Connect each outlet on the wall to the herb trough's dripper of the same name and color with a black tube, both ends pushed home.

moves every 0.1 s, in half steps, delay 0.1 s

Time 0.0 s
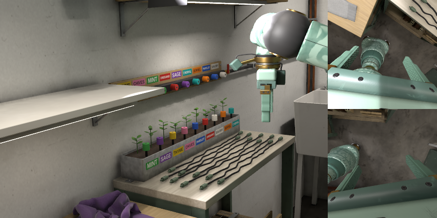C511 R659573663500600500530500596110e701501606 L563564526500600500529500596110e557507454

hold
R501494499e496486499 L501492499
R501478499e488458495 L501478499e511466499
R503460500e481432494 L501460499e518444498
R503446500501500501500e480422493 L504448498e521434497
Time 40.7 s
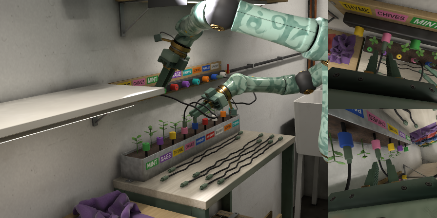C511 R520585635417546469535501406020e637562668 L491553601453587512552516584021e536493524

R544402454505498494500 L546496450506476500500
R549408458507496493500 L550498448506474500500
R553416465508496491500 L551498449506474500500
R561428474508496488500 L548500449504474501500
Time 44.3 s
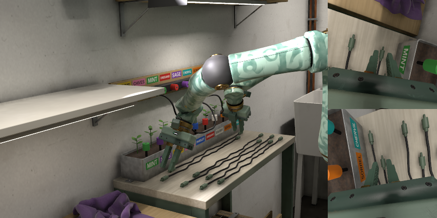C511 R573616689516589543584511446020e628535676 L493616574461588471419482555021e533533530

hold
hold
L503496500
L500496500
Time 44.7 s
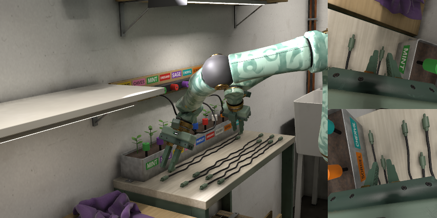C511 R573616689516589543583511446020e629535676 L494616575461588472419482556021e533533530

hold
L500498500
hold
hold
hold
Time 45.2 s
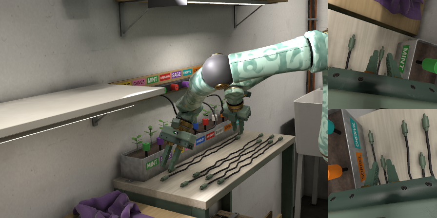C511 R573616689516589543583511446020e629535676 L494615575461588472419482556021e533532530

R499512499501504501500 L499514501501500501500
R497526500501508501500 L496528504
R497532500 L497532506501500501500
R497528503 L496526504
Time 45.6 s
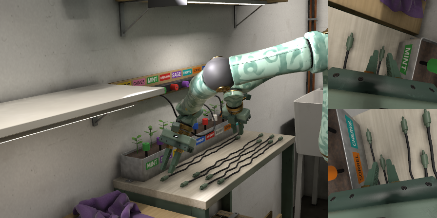C511 R572620689517589543581512443020e628537674 L493619575460587472419481555021e534534530

R499526501 L497524503
R499520501 L497520503
L499512501
R499502499 L500504500
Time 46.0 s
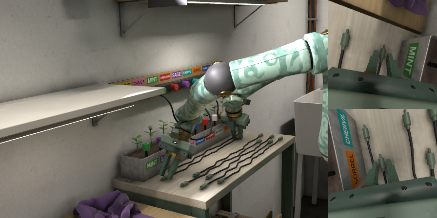C511 R572625690517589543581512443020e626541672 L492624576460587472419480555021e535538533

hold
R500500500500500500490 L500500500500500500490
hold
hold
hold
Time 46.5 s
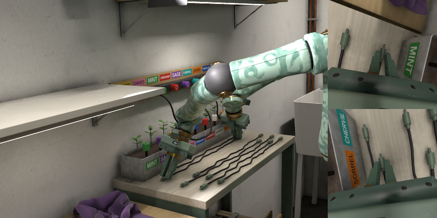C511 R572625689517588543581512443013e626541671 L492624576460587472419480555013e535538533

R501500499497500497500 L504498496497500494500
R507496495492500488500 L511496491488500484497
R511496491489500485500 L518496489485500478500
R514498491492500488500 L521498489486500479500
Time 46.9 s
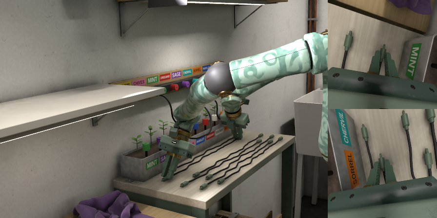C511 R573625689522589540582506443013e625541670 L494624575466589468418489556013e535538534

R512502492494500492507 L518500489489500485507
hold
hold
hold
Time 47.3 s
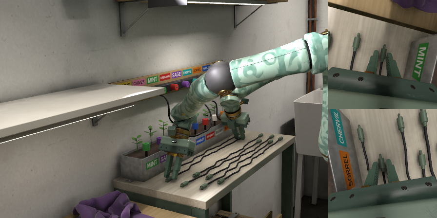C511 R574625688526589537582500443020e624541670 L496624573474589463417500556020e536538537

hold
L500502500
R501500499
L501502499
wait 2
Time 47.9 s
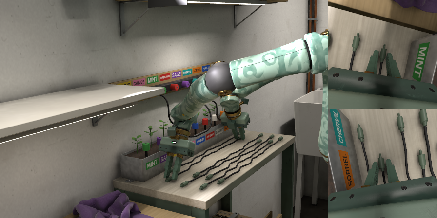C511 R574625688526589537582500443020e624541669 L496624573474589463417500556020e536538537

hold
R501502501500504500500 L499500501500496500500
R500504503500508500500 L499502501500492500500
hold
hold
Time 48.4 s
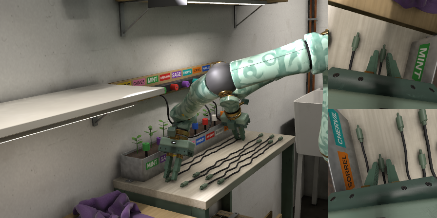C511 R575625688527589536581500441020e624542669 L496625573475589462416500555020e536539538

hold
R501502501501500501480 L500500500501498499480
hold
L500500500500500500500
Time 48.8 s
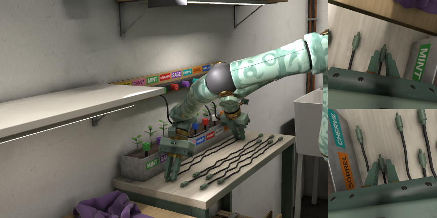C511 R575625688528589536580500440020e624542669 L496625573475589462415500553017e536539539

hold
hold
hold
R500456500500494500500 L501454501508496500500
